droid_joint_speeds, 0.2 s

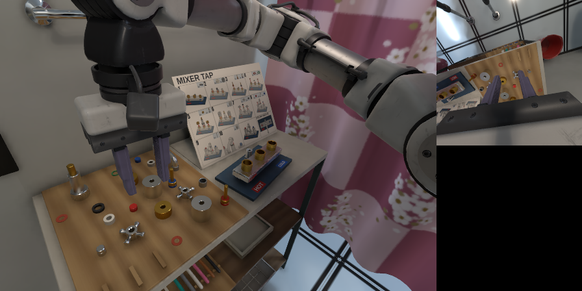R joints 13 100 -74 123 108 -98 108, 483 295 243, -1 -1 -100, -8 100 -1, 37. Torso joints 655. Base. Camera 232 351 451, 70 -49 -53, -54 -84 5

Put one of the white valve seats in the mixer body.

[-0.03, -0.18, -0.42, -0.35, -0.45, 0.16, -0.63, 0.66, -0.001, 0.000, 0.000, 0.00]
